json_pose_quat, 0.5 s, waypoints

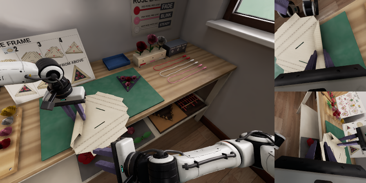R 297 114 801, 36 71 -60, 78 13 62, 32. L 474 222 794, 0 0 -100, -7 100 0, 28. Base. Head -6 46. Camera 150 -8 1272, 69 -7 -72, -10 -99 0
{"right": {"position": [0.297, 0.114, 0.801], "rotation": [0.049, -0.488, -0.751, -0.443], "gripper": 0.032}, "left": {"position": [0.474, 0.222, 0.794], "rotation": [0.002, 0.038, -0.999, 0.001], "gripper": 0.028}, "base": [0.000, 0.000, 0.000], "head": [-0.101, 0.800]}

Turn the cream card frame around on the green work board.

{"right": {"rotation": [0.049, -0.488, -0.750, -0.443]}, "left": {"position": [0.503, 0.220, 0.793], "rotation": [0.002, -0.173, -0.985, 0.001], "gripper": 0.024}}
